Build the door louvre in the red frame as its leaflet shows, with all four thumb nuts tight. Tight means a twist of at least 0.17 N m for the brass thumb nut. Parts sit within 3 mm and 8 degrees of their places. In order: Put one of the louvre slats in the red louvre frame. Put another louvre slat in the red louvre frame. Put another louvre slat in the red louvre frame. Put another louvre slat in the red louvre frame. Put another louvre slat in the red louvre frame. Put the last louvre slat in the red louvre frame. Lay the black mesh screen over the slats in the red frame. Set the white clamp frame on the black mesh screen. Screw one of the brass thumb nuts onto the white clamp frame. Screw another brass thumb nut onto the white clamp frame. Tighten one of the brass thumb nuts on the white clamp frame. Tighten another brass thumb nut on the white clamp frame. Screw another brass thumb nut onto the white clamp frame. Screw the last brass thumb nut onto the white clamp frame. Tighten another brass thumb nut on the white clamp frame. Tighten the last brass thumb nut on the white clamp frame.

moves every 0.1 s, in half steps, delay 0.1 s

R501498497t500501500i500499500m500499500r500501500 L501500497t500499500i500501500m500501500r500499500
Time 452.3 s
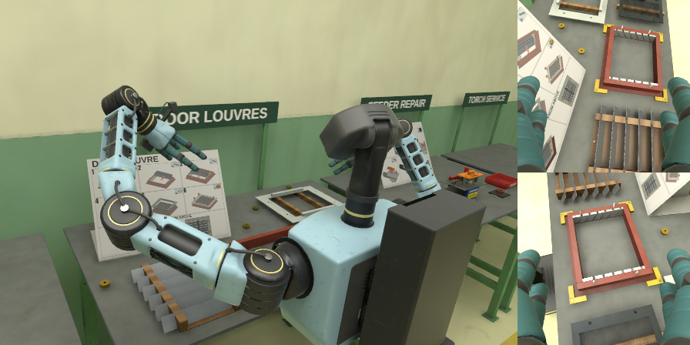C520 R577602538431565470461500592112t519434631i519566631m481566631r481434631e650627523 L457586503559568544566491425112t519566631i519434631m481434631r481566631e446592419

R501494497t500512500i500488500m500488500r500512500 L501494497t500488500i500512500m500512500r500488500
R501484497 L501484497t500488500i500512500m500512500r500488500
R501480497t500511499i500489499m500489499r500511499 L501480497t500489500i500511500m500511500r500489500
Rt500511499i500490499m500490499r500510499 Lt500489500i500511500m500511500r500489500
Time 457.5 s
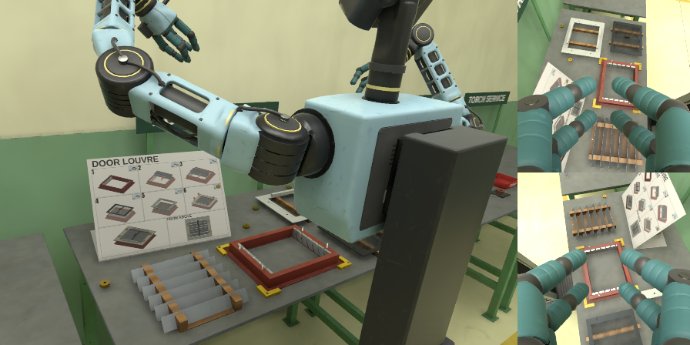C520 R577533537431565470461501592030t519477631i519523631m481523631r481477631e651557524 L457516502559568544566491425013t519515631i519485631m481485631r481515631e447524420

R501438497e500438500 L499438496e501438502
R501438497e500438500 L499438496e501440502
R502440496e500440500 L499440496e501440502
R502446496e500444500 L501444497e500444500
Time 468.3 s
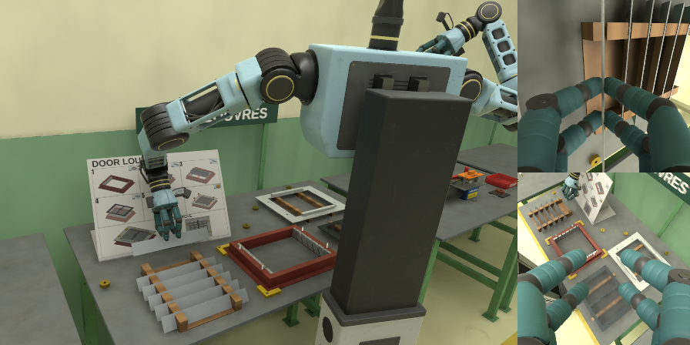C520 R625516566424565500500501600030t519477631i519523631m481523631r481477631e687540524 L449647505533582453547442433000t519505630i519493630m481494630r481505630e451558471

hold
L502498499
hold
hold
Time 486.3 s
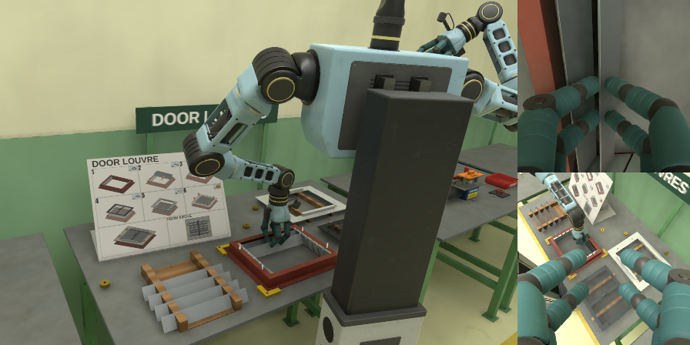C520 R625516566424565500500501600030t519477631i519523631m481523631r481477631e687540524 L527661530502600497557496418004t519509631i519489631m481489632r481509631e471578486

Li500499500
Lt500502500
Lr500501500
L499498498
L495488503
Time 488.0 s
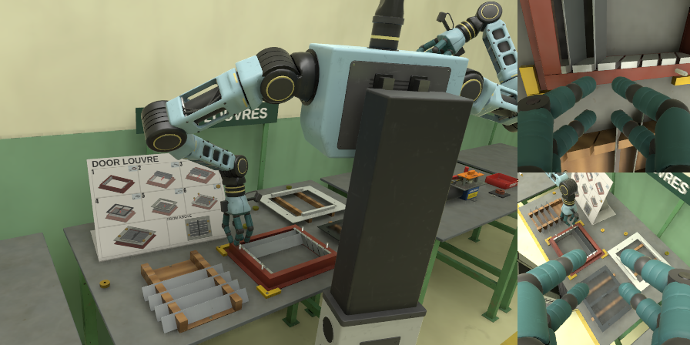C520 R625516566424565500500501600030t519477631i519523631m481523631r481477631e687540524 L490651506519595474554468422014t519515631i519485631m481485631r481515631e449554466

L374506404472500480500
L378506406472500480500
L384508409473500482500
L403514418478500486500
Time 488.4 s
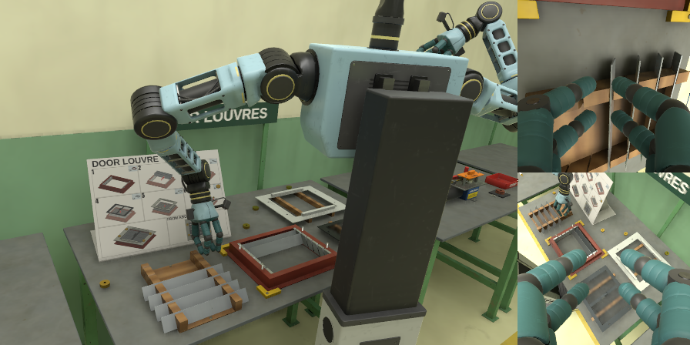C520 R625516566424565500500501600030t519477631i519523631m481523631r481477631e687540524 L473652493528588462551453428014t519515631i519485631m481485631r481515631e447548462

L425520427482500488500
L459530441488500493500
L486536454
L503540465
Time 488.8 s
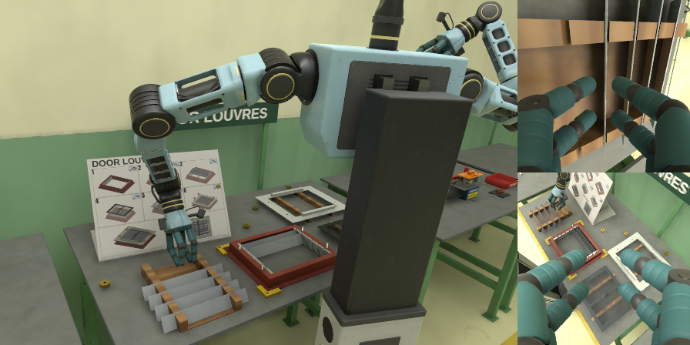C520 R625516566424565500500501600030t519477631i519523631m481523631r481477631e687540524 L462655482534582454547443433014t519515631i519485631m481485631r481515631e447549461

L511538473
L511530481
L510520486500500500500e503510508
L506512491
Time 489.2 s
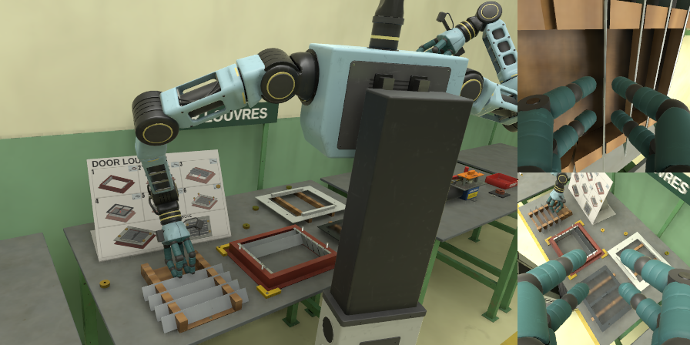C520 R625516566424565500500501600030t519477631i519523631m481523631r481477631e687540524 L463661478534582453547442433014t519515631i519485631m481485631r481515631e449552461

hold
hold
hold
hold
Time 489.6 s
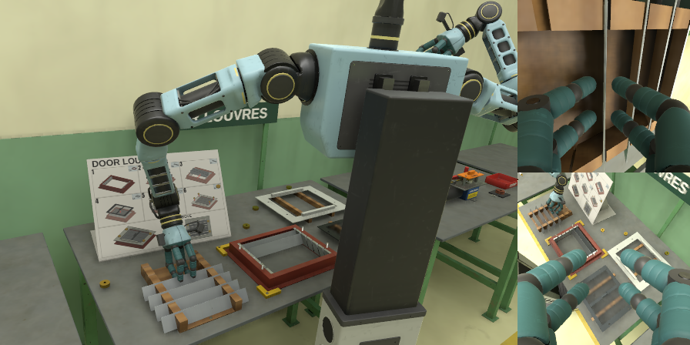C520 R625516566424565500500501600030t519477631i519523631m481523631r481477631e687540524 L463662477534582453547442433014t519515631i519485631m481485631r481515631e448552462

hold
hold
L502500499
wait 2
Lt500495500i500506500m500504500r500495500
hold
Lt500495499i500506499m500504500r500495500
Lt500494499i500506499m500504500r500495500
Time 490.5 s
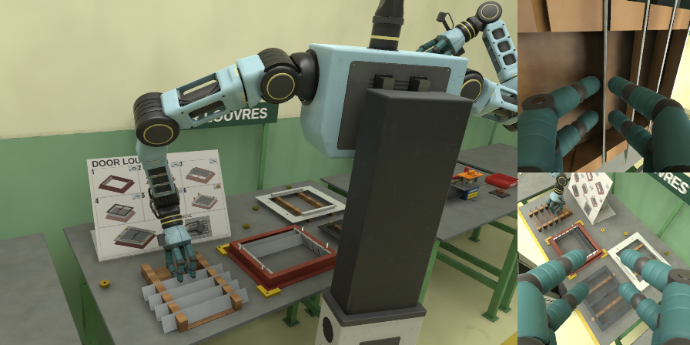C520 R625516566424565500500501600030t519477631i519523631m481523631r481477631e687540524 L463662477534582453547442433002t519509631i519491631m481489631r481510631e448552462

Lt500495500i500506500m500504500r500495500
Lt500501500i500504500m500504500r500495500
L498494501i500499500m500504501r500499500
L496488505m500504500r500500499
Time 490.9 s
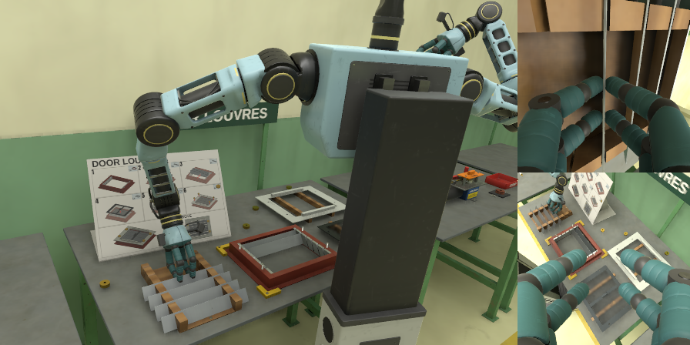C520 R625516566424565500500501600030t519477631i519523631m481523631r481477631e687540524 L463662477534582453547442433001t519509631i519492632m481492631r481508632e448552462

L490474514t500491497i500513494m500510495r500488494
L484456523t500483493i500525487m500521488r500476487
L479442533t500479489i500532479m500528480r500469480
L479432540
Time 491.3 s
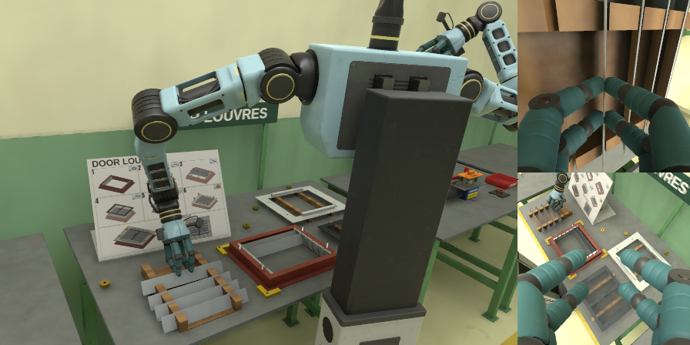C520 R625516566424565500500501600030t519477631i519523631m481523631r481477631e687540524 L461656480534582453547443433000t519506630i519494631m481494631r481506631e447549461

L489436545
L507450543
L516468535
L514482522
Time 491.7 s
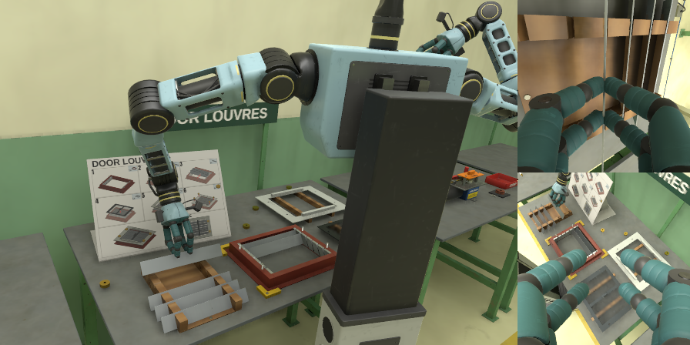C520 R625516566424565500500501600030t519477631i519523631m481523631r481477631e687540524 L461648488534582453547443433000t519506630i519494631m481494630r481506630e446546462

hold
hold
hold
hold
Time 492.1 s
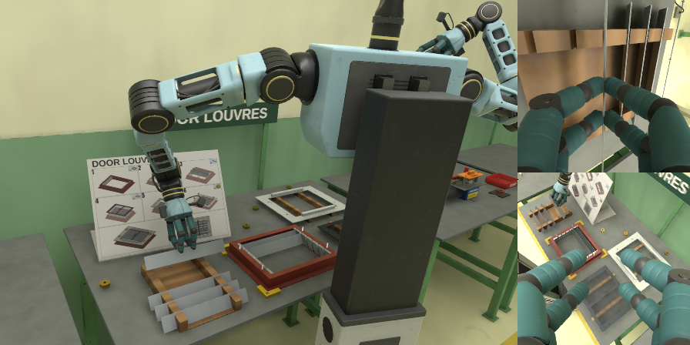C520 R625516566424565500500501600030t519477631i519523631m481523631r481477631e687540524 L462647489534582453547442433000t519506630i519494631m481494630r481506630e446546462

hold
hold
hold
hold
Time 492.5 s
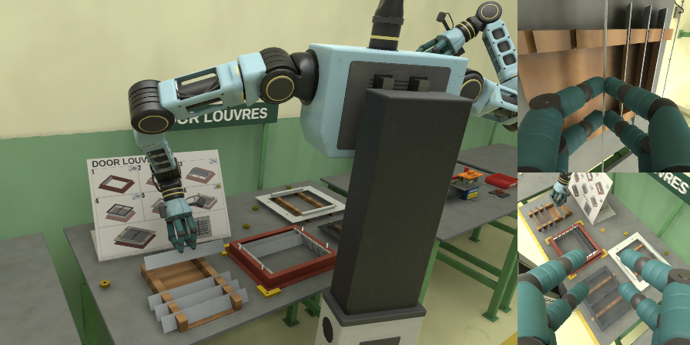C520 R625516566424565500500501600030t519477631i519523631m481523631r481477631e687540524 L462647489534582453547442433000t519506630i519494631m481494630r481506630e446546462

hold
L512498507
L525498517
L551498538
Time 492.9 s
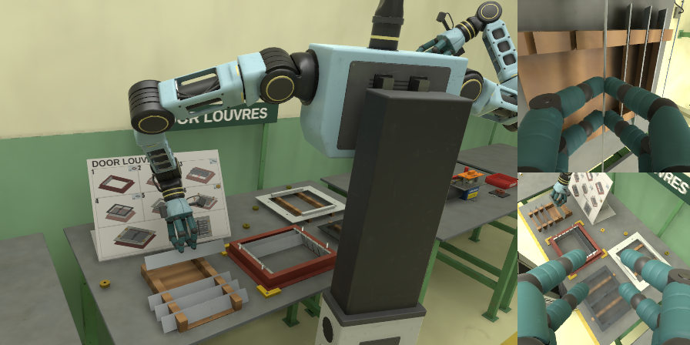C520 R625516566424566500500501600030t519477631i519523631m481523631r481477631e687540524 L464647490534582453547442433000t519506630i519494631m481494630r481506630e446546463

L575496556498500501500
L595496571
L606494581t500481489m500527482
L611494585
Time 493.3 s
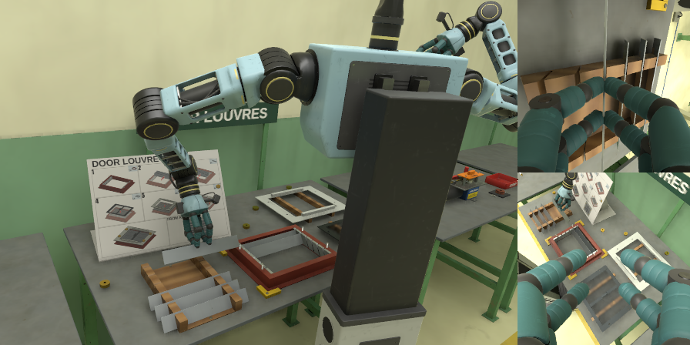C520 R625516566424566500500501600030t519477631i519523631m481523631r481477631e687540524 L476647499533581452547442434000t519506630i519494631m481494630r481506630e448552468

L615494587499500498500
L615494587e537552574
L615494587
L615494587500500500500
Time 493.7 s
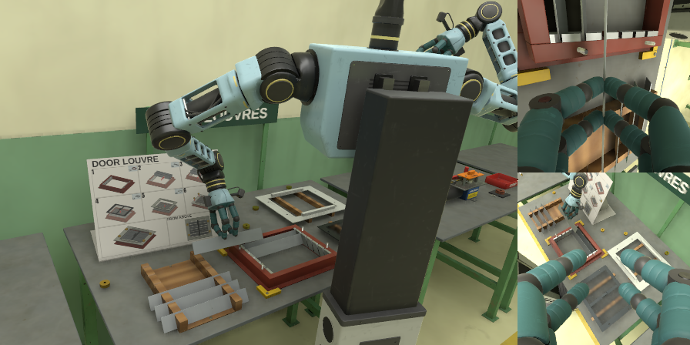C520 R625516566424566500500501600030t519477631i519523631m481523631r481477631e687540524 L496646515534581452547441434000t519506630i519494631m481494630r481506630e454561478

L614494585
L614494585500500500500
L612494582500500500500
L601500570
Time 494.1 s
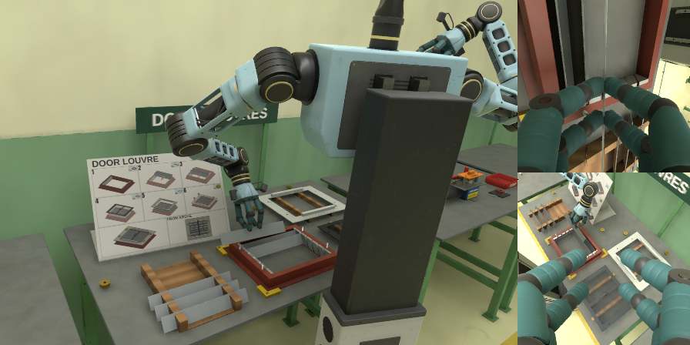C520 R625516566424566500500501600030t519477631i519523631m481523631r481477631e687540524 L514645528534580451547440435000t519506630i519494631m481494630r481506630e464568491

L586510551
L564522525
L544530502
L526530488
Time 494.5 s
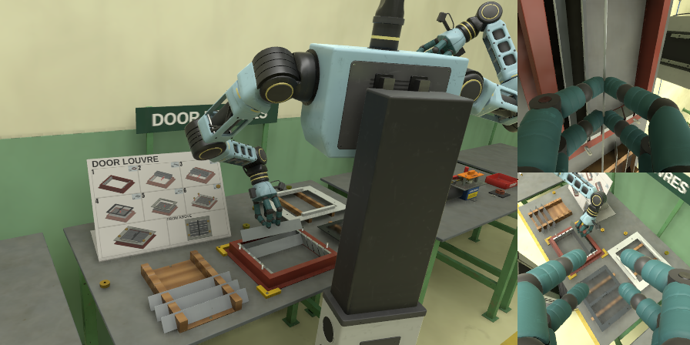C520 R625516566424565500500501600030t519477631i519523631m481523631r481477631e687540524 L524648533533580451547440435000t519506630i519494631m481494630r481506630e472572498

L513522487i500531478m500526483r500472481
L505514489
L501506494500500500500
hold
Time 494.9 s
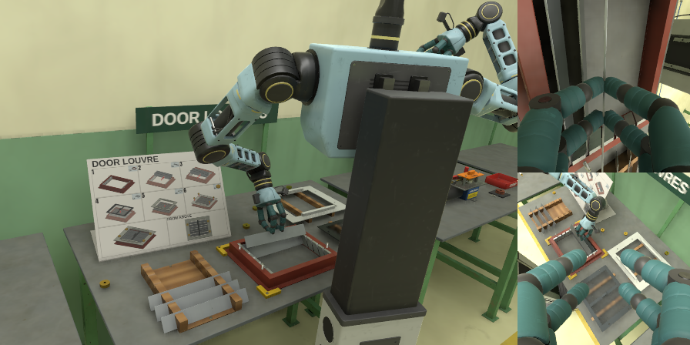C520 R625516566424565500500501600030t519477631i519523631m481523631r481477631e687540524 L526651531533581451547441435000t519506630i519494631m481494630r481506630e474574498

hold
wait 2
L499500496503500501500t500485492i500526484m500519489r500477487
L500504493504500502500t500488494i500521488m500515492r500482491
L502506492502500503500t500490495i500518490m500511494r500486493
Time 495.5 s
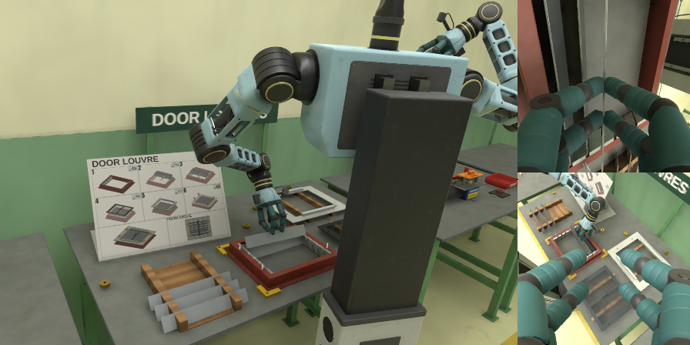C520 R625516566424565500500501600030t519477631i519523631m481523631r481477631e687540524 L526652531533581452547441434000t519506630i519494631m481493631r481506631e474574498

L503508493t500492497i500516492m500509496r500488495
L507508496t500493497i500514493m500508497r500490496
L508510494t500493497i500513494m500507497r500492496
L509514492503498498500t500494497i500512494m500506497r500493496
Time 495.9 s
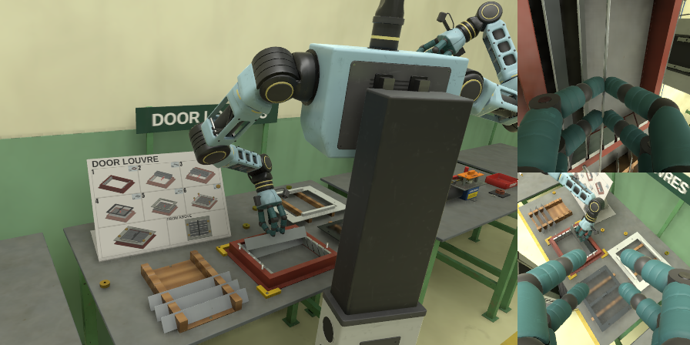C520 R625516566424565500500501600030t519477631i519523631m481523631r481477631e687540524 L527653530532581452548442434000t519507631i519494631m481492631r481506631e474574498

L506518487505496497500i500511495r500494497
L506518484509496499500t500495498m500505498
L506510487512498504500i500510495m500506497
L507506488523500513500e478492486
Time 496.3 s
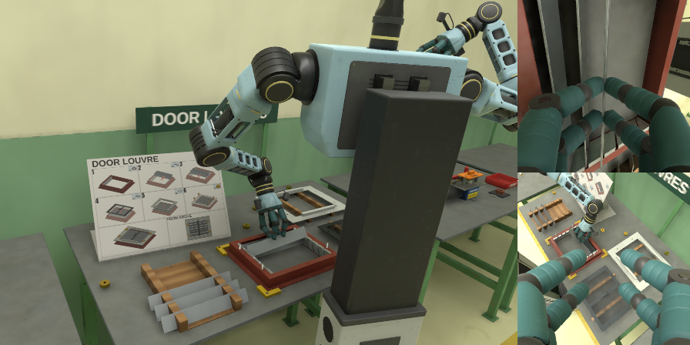C520 R625516566424565500500501600030t519477631i519523631m481523631r481477631e687540524 L528655529534583456549444433000t518507630i519494631m481492631r481507631e473575495

L507506488530500521500
L508506487538500525500m500505498
L508506487540500528500
L508506487543500529500r500494497
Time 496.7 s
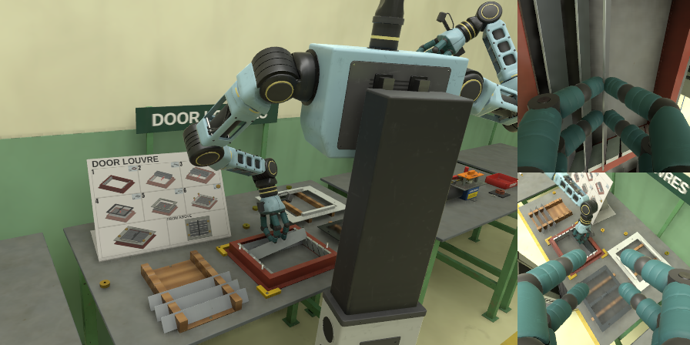C520 R625516566424565500500501600030t519477631i519523631m481523631r481477631e687540524 L528657528524592469554460426000t518507630i519493631m481492631r481507631e469573492

L509508484542500527500
L511512483537500523500
L512516482530500521500t500497499i500508497m500504499r500495499
L509516484523500513500t500499500i500503499m500501500r500498500
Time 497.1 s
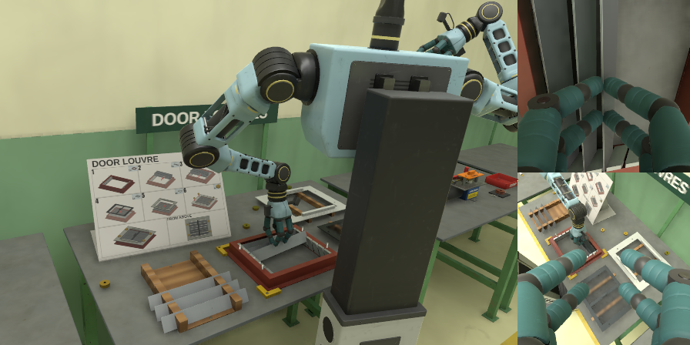C520 R625516566424565500500501600030t519477631i519523631m481523631r481477631e687540524 L530659526509599491558488420000t518507630i519492632m481492631r481507631e469574488

L508514487517500511500t500501500i500499500m500499500r500501500
L504508492t500503500i500497500m500497500r500503500
Lt500505500i500496499m500496499r500505500
hold
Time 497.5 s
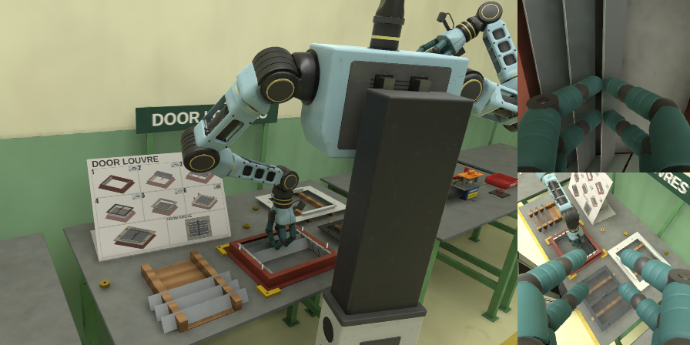C520 R625516566424565500500501600030t519477631i519523631m481523631r481477631e687540524 L531660525505600498559496419003t518509631i519490632m481489632r481509631e469576487

Lt500502500
hold
Li500498500r500501500
Lt500501500i500499500
Lr500501500
L496500498
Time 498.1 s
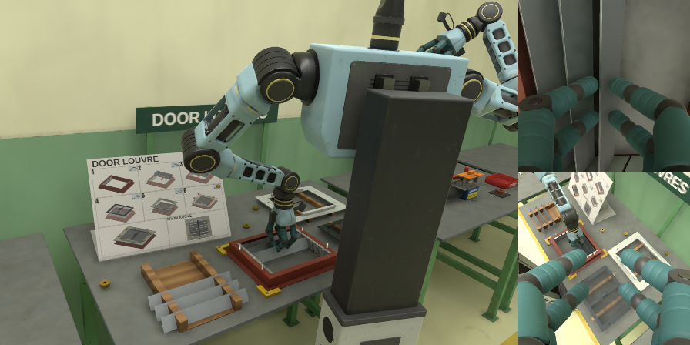C520 R625516566424565500500501600030t519477631i519523631m481523631r481477631e687540524 L531661525504600499559496419010t518513631i519487631m481487631r481513631e470576487

hold
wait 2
L494490502
L490478507t500502501i500498500m500498501r500502500
L481454503
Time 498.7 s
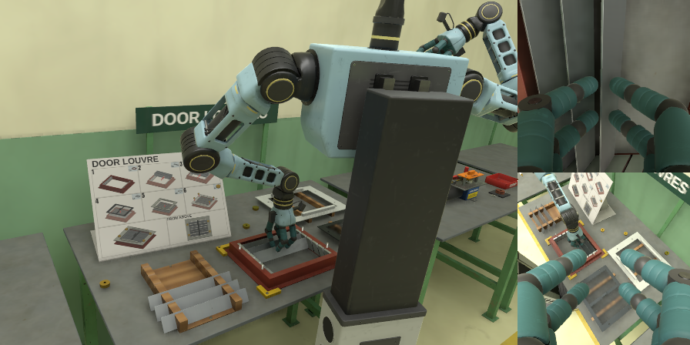C520 R625516566424565500500501600030t519477631i519523631m481523631r481477631e687540524 L530659525504600499559496419011t518514631i519486631m481486631r481514631e469575487

L470438494499500498500t500502500
L452438474495500496500m500499500
L432452452490500492500e436444461
L413472430483500489500
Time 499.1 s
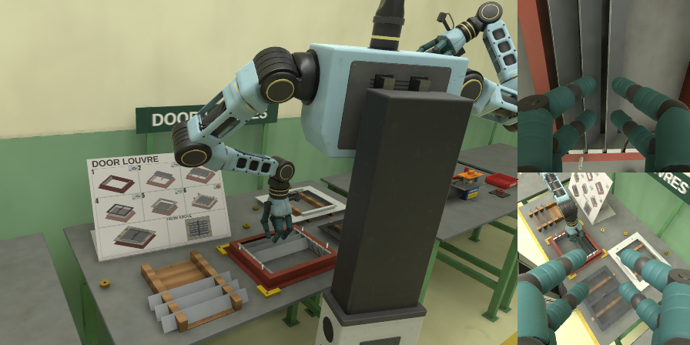C520 R625516566424565500500501600030t519477631i519523631m481523631r481477631e687540524 L522650521507600496559493419014t518515631i519485631m481485631r481515631e462570483

L399490416478500486500
L390500407475502483500
L387506405472502483500
L385506406472502483500
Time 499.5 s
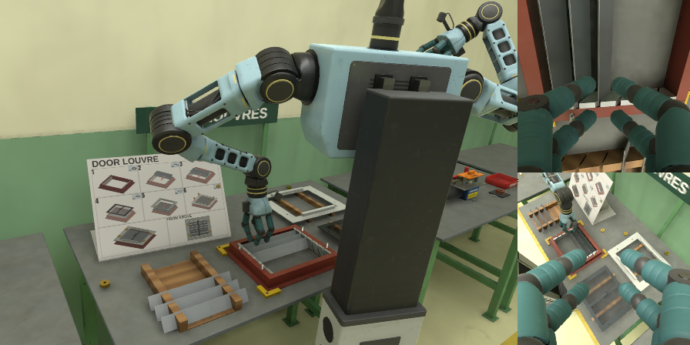C520 R625516566424565500500501600030t519477631i519523631m481523631r481477631e687540524 L508650509514598485557479420014t518515631i519485631m481485631r481515631e451558472

L385506406473500482500
L385506406475500483500
L387506405475500483500
L387506405475500483500
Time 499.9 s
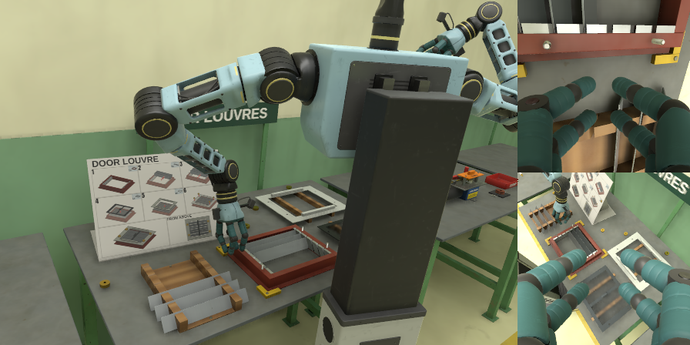C520 R625516566424565500500501600030t519477631i519523631m481523631r481477631e687540524 L490651494523593471554463424014t518515631i519485631m481485631r481515631e446548464

L389506405475502483500
L394508409475502483500
L406512416477502487500
L429518425481500489500
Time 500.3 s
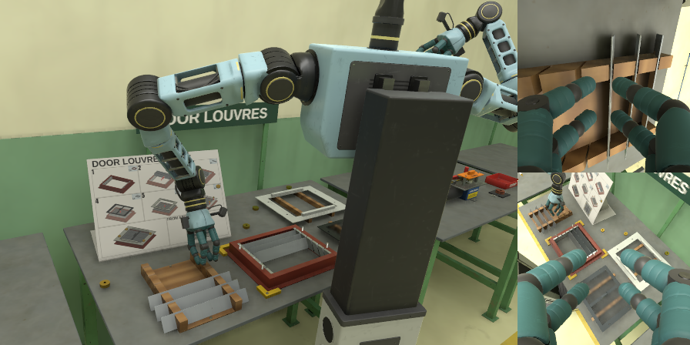C520 R625516566424565500500501600030t519477631i519523631m481523631r481477631e687540524 L472652479531585457549447431014t518515631i519485631m481485631r481515631e445543460

L452526438487500492500
L477532451491500494500
L498538461
L509538470
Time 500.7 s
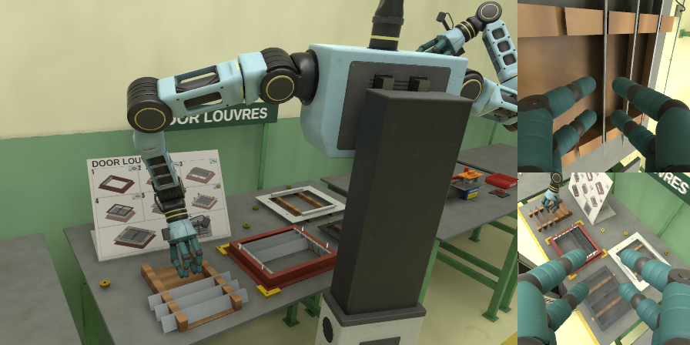C520 R625516566424565500500501600030t519477631i519523631m481523631r481477631e687540524 L467657472534581453547442433014t518515631i519485631m481485631r481515631e446545460

L512534475
L511526483
L507518488
L504510492
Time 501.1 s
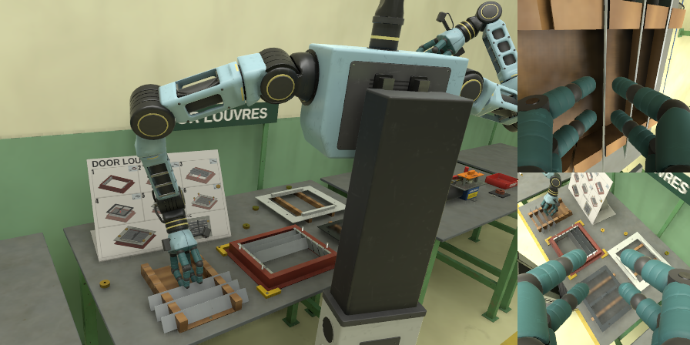C520 R625516566424565500500501600030t519477631i519523631m481523631r481477631e687540524 L469661469534581453547442434014t518515631i519485631m481485631r481515631e447548460

L504504495
hold
hold
hold
hold
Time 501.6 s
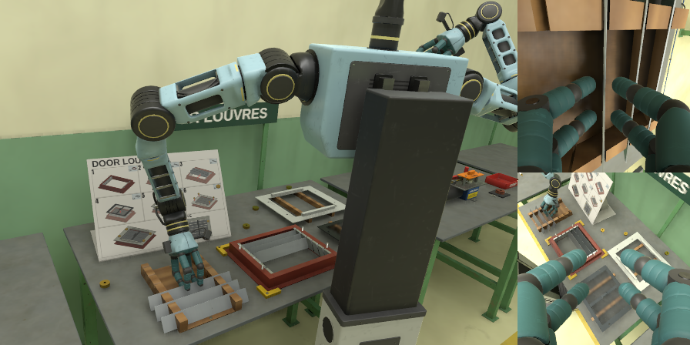C520 R625516566424565500500501600030t519477631i519523631m481523631r481477631e687540524 L470662468534581453547442434014t518515631i519485631m481485631r481515631e447549460

hold
L502500499
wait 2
Lt500496500i500505500m500505500r500495500
hold
Lt500496500i500505500m500505500r500495500
Lt500496500i500506500m500505500r500495500
Lt500496500i500505500m500505500r500495500
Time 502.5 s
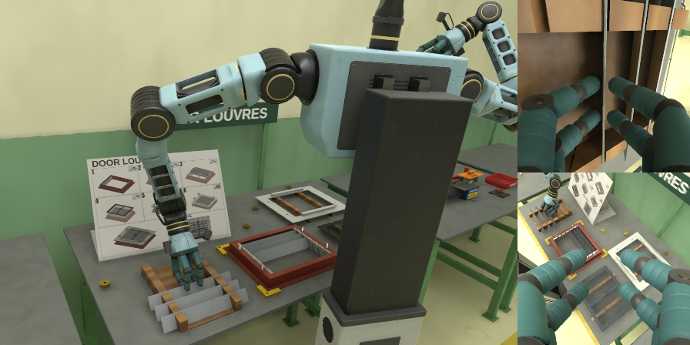C520 R625516566424565500500501600030t519477631i519523631m481523631r481477631e687540524 L470662468534581453547442434005t518511631i519490631m481490631r481510631e447549460

Lt500496500i500505500m500505500r500495500
L500494500t500495501i500501500m500501500r500499500
L496488505t500494497i500512494m500512494r500488494
L489474512t500487492i500524486m500523486r500477486
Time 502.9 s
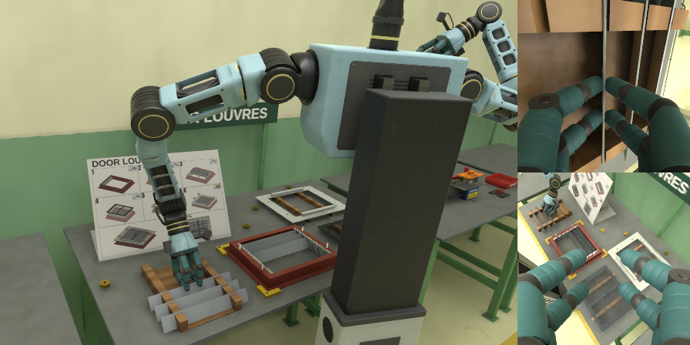C520 R625516566424565500500501600030t519477631i519523631m481523631r481477631e687540524 L469661468534581453547442434000t518507632i519492632m481492632r481508632e447548460

L484456523t500481487i500532478m500531478r500470479
L479442533t500482489i500530480m500530480
L479432540r500471481
L491436544t500483490r500472481
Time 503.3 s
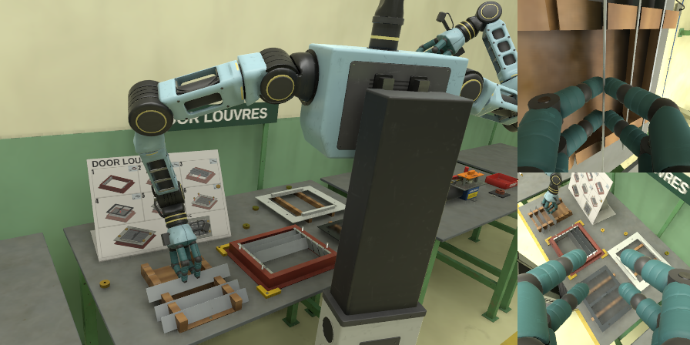C520 R625516566424565500500501600030t519477631i519523631m481523631r481477631e687540524 L467655472534582453547442433000t518506630i519494631m481494631r481506631e445543459

L507450543
L516468535
L514484522
hold
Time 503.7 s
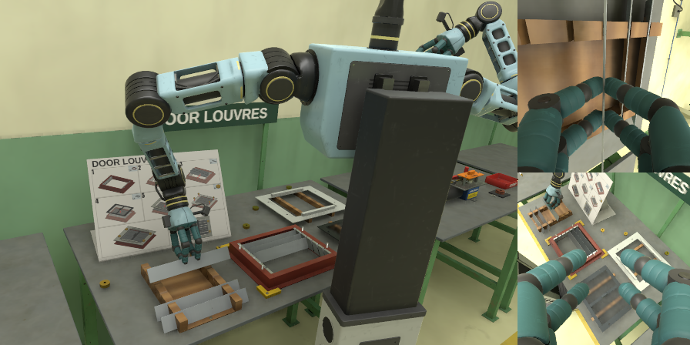C520 R625516566424565500500501600030t519477631i519523631m481523631r481477631e687540524 L468647479534582453547442433000t518506630i519494631m481494631r481506631e445541459

hold
hold
hold
hold
L512498507
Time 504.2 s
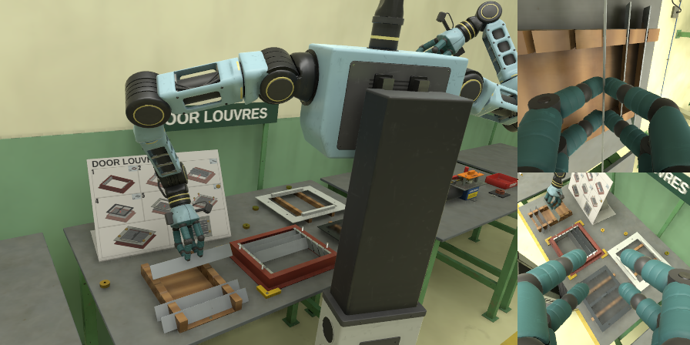C520 R625516566424565500500501600030t519477631i519523631m481523631r481477631e687540524 L468647480534581453547442434000t518506630i519494631m481494631r481506631e445541459

L525498519
L550496539498502501500
L572496558e505532537
L590496575
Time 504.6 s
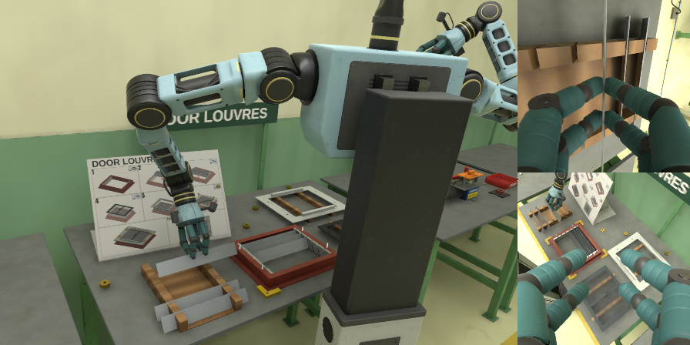C520 R625516566424566500500501600030t519477631i519523631m481523631r481477631e687540524 L476647486533581452547442434000t518506630i519494631m481494631r481506631e445544462

L602496586499502503500
L607494590
L611494592
L613494591498500501500
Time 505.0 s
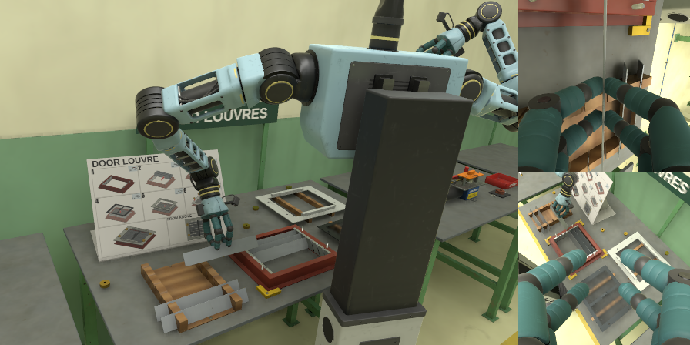C520 R625516566424566500500501600030t519477631i519523631m481523631r481477631e687540524 L490646498532581451547442434000t518506630i519494631m481494631r481506631e448553471

L611496592
L611496592498500501500
L611494592
L612494589499502503500e565544594
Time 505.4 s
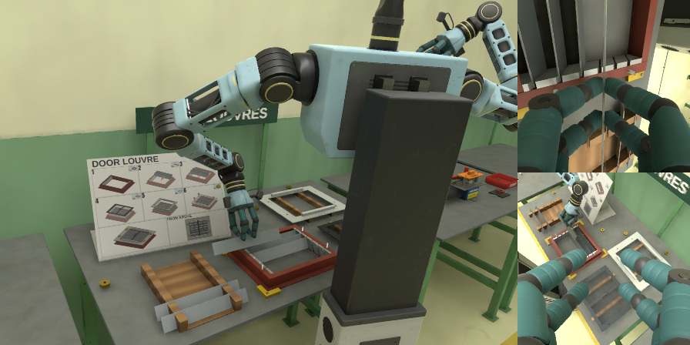C520 R625516566424566500500501600030t519477631i519523631m481523631r481477631e687540524 L510646515531581450547441434000t518506630i519494631m481494631r481506631e456563484

L608496587
L598502572
L584510555
L563522526
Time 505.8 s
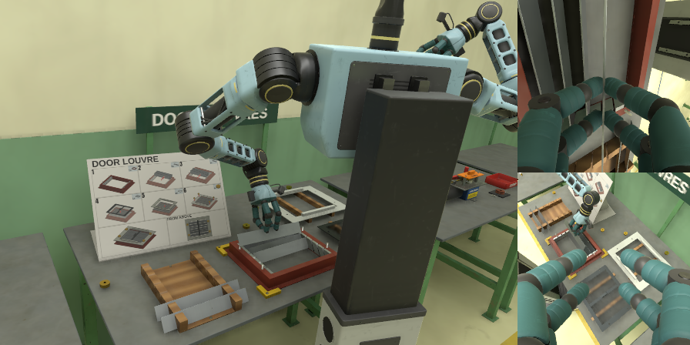C520 R625516566424565500500501600030t519477631i519523631m481523631r481477631e687540524 L524646525530581449547441434000t518506630i519494631m481494631r481506631e467568497

L543530503
L524530489
L513524487
hold
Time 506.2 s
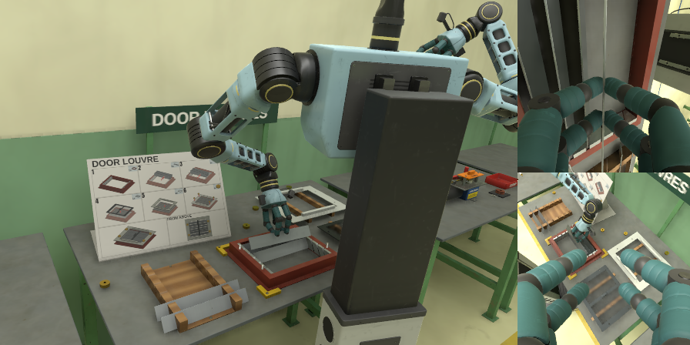C520 R625516566424565500500501600030t519477631i519523631m481523631r481477631e687540524 L530651525530581450547441434000t518506630i519494631m481494631r481506631e472571499

hold
hold
hold
hold
hold
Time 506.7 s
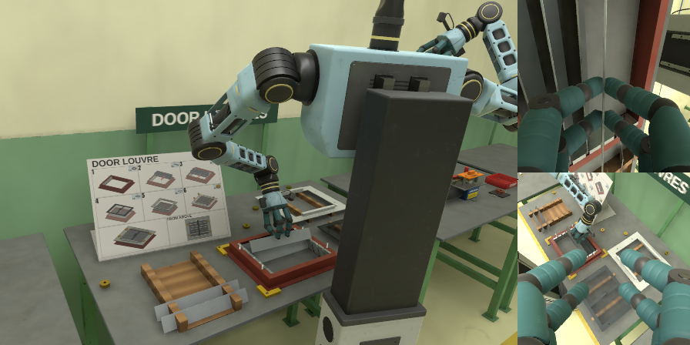C520 R625516566424565500500501600030t519477631i519523631m481523631r481477631e687540524 L530652525530581450547442434000t518506630i519494631m481494631r481506631e472572499

hold
L498500497
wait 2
L498502497501500502500t500488494i500524486m500524486r500478487
L499504496502500503500t500491495i500519489m500519489r500482490
L503506493t500493497i500516492m500516492r500486493
L504508492t500494497i500513493m500513493r500488494
